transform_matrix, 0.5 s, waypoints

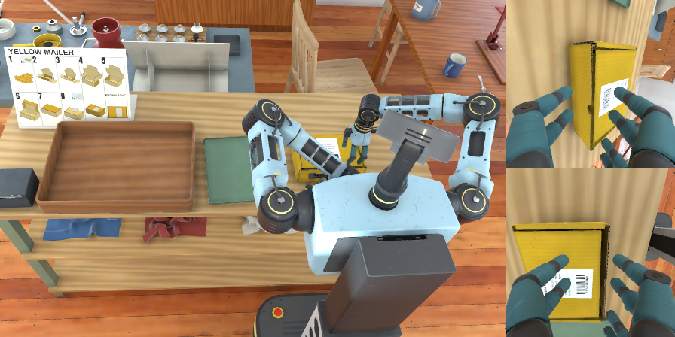R 454 -98 133, 2 0 -100, -100 -1 -2, 57, tips 19 -36 132, 19 37 132, -19 37 132, -19 -37 131. L 390 0 112, 68 1 -73, 73 1 68, 54, tips 18 38 131, 19 -32 131, -19 -32 131, -19 34 131. Base. Camera -469 398 1275, 60 -10 -79, -8 -99 7
right matrix: 0.006 -1.000 0.020 0.454 -1.000 -0.006 0.005 -0.098 -0.004 -0.020 -1.000 0.133; gripper: 0.057; thumb: 0.019 -0.036 0.132; index: 0.019 0.037 0.132; middle: -0.019 0.037 0.132; ring: -0.019 -0.037 0.131
left matrix: -0.010 0.734 0.679 0.390 1.000 0.007 0.007 0.000 0.000 0.679 -0.734 0.112; gripper: 0.054; thumb: 0.018 0.038 0.131; index: 0.019 -0.032 0.131; middle: -0.019 -0.032 0.131; ring: -0.019 0.034 0.131
base: 0.000 0.000 0.000

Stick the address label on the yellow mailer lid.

right matrix: 0.005 -1.000 0.006 0.441 -1.000 -0.005 0.000 -0.200 0.000 -0.006 -1.000 0.174; gripper: 0.070; thumb: 0.019 -0.043 0.131; index: 0.019 0.043 0.131; middle: -0.019 0.043 0.131; ring: -0.019 -0.043 0.131
left matrix: -0.008 0.959 0.283 0.429 1.000 0.008 0.000 0.104 -0.003 0.283 -0.959 0.168; gripper: 0.070; thumb: 0.018 0.044 0.131; index: 0.019 -0.043 0.131; middle: -0.019 -0.043 0.131; ring: -0.019 0.043 0.131
